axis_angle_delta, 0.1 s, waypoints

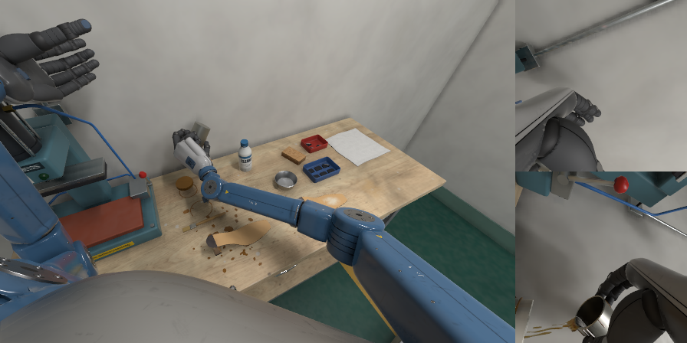R 723 500 194, 94 32 -9, -24 84 49, 60, tips 22 23 176, 34 105 178, 9 104 178, -14 61 79, -31 60 73. L 517 571 597, 90 -39 17, -43 -81 40, 136, tips 21 15 175, 30 -148 177, 6 -149 178, -18 -150 173, -40 -147 146. Camera 134 32 724, 67 22 -71, 32 -95 0

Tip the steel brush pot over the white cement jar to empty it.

right position: -0.8 0.4 1.2; rotation: -0.47 -0.87 0.14 14.8; gripper: 4.6; thumb: 0.1 2.8 -0.5; index: -0.1 -1.5 -0.3; middle: -0.1 -1.3 -0.4; ring: 0.0 0.0 0.0; little: 0.1 0.0 0.0
left position: 0.0 0.0 0.1; rotation: 0.57 -0.79 0.21 0.1
